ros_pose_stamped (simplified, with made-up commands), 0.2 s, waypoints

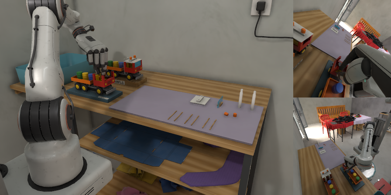R 547 265 121, -2 -7 -100, -5 -100 7, 0, tips 21 53 177, 23 80 179, 9 64 89, -15 61 79, -31 60 72. Base. Camera -258 -545 465, 76 51 -40, 55 -84 -3
pose: {position: {x: 0.5472, y: 0.2653, z: 0.1207}, orientation: {x: 0.999, y: -0.025, z: -0.009, w: 0.034}}
gripper: {position: 0.0000}
thumb: {thumb_x: 0.0212, thumb_y: 0.0533, thumb_z: 0.1766}
index: {index_x: 0.0227, index_y: 0.0796, index_z: 0.1789}
middle: {middle_x: 0.0093, middle_y: 0.0637, middle_z: 0.0892}
ring: {ring_x: -0.0147, ring_y: 0.0608, ring_z: 0.0794}
little: {little_x: -0.0314, little_y: 0.0597, little_z: 0.0725}
base: {forward: 0.0000, left: 0.0000, turn_left: 0.000}

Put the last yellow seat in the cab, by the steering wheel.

pose: {position: {x: 0.5488, y: 0.2600, z: 0.1374}, orientation: {x: 0.999, y: -0.025, z: -0.008, w: 0.034}}
gripper: {position: 0.0005}
thumb: {thumb_x: 0.0213, thumb_y: 0.0510, thumb_z: 0.1762}
index: {index_x: 0.0222, index_y: 0.0833, index_z: 0.1788}
middle: {middle_x: 0.0093, middle_y: 0.0626, middle_z: 0.0958}
ring: {ring_x: -0.0147, ring_y: 0.0587, ring_z: 0.0851}
little: {little_x: -0.0310, little_y: 0.0576, little_z: 0.0771}
base: {forward: 0.0000, left: -0.0002, turn_left: 0.000}
